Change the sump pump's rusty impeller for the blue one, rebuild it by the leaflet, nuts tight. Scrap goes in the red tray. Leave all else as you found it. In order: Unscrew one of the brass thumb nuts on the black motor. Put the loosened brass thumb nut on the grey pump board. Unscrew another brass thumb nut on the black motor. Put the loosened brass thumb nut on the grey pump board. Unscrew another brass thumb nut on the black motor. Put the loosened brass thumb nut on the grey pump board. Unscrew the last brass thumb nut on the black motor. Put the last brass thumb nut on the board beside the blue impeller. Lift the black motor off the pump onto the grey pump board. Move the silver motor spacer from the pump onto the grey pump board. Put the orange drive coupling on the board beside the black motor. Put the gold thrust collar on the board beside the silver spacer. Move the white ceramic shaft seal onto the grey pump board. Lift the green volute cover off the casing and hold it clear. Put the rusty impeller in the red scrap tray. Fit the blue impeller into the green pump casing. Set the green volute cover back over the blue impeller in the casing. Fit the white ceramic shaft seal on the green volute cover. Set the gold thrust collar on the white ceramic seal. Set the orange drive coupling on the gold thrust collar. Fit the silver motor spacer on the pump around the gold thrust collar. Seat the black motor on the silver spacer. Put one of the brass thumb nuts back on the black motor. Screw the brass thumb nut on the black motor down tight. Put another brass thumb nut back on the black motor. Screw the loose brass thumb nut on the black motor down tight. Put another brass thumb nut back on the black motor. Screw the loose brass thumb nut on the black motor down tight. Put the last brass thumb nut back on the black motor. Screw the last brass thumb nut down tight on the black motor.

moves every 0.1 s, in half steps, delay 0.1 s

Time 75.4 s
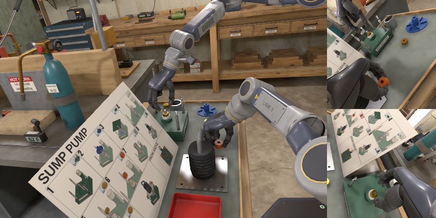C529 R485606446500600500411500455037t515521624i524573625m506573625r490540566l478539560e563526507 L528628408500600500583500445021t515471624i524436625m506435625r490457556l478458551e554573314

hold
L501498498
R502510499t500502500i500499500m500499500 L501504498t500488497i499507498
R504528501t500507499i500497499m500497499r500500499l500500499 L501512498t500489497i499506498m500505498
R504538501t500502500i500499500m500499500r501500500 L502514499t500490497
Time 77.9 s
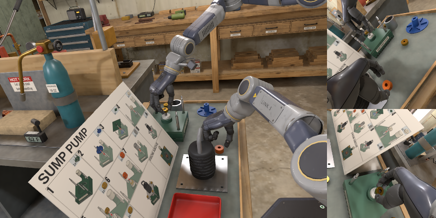C529 R485609446500600500411500455017t515531624i524562625m506563625r491541558l479540552e563528507 L526625409500600500582500443042t515481624i524425625m507424625r490459565l479461560e552571315

R517464530500514500500t502513496i498493498l500501499 L448456560500514500500e448464552
R531478552500524500500r499501499 L444462565500514500500e451462557
R543510575500530500500t502514496m500493498r500501499 L445462568502514501500e456462558
R550530587500534500500t501514496r500502499 L444462565502514501500e463462558
R552538589500536500500i499492498 L442464565502514501500e469464560
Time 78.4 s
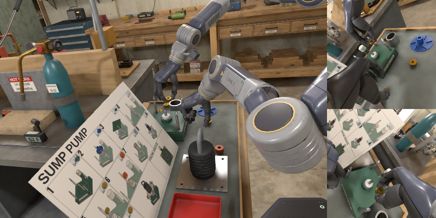C529 R492605460500600500404500474017t516531624i524562626m506564625r490542556l478542551e574522515 L510612427500600500573500432043t515482624i524425625m506424625r490460566l479461560e536559332

R550538587500536500500 L439468562502514501500e474466561
R550538587500536500500 L434474558502514501500e480468563
R549542585500534500500 L428484550501514502500
R545550575500534500500 L422494540499514502500
R533558553501530498500 L437500526500512500500
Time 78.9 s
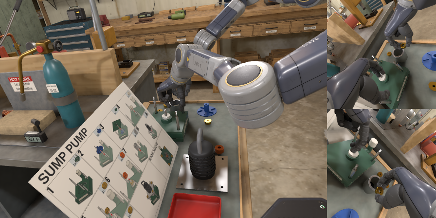C529 R504615482500600500400500504016t515531624i524562626m506564626r490543556l478542551e589529523 L494606443500600500564500423043t515482624i524425625m506424625r490460566l479461560e532552346

R514564523502524499500 L469500508
R504552501502516501500 L495500496501500502500
R502522494
L504500495
hold
